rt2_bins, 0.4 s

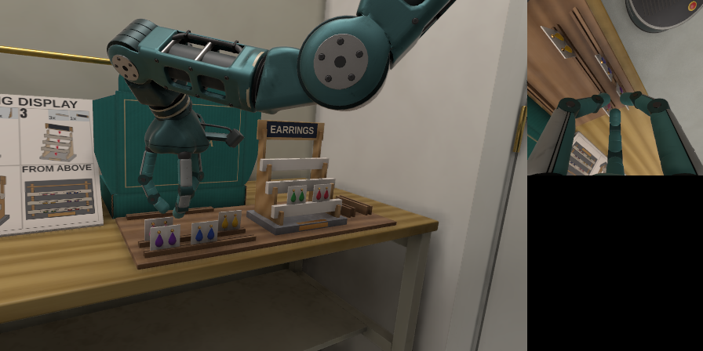R 454 284 91, 6 0 -100, -58 81 -4, 19, tips 0 -17 152, 15 9 153, -16 9 152. Base. Camera -99 390 254, 89 -42 -19, -42 -90 6

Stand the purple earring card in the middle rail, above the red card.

0 127 138 121 127 130 128 223 128 128 128 128 128 128 128 128 128 128 128 128
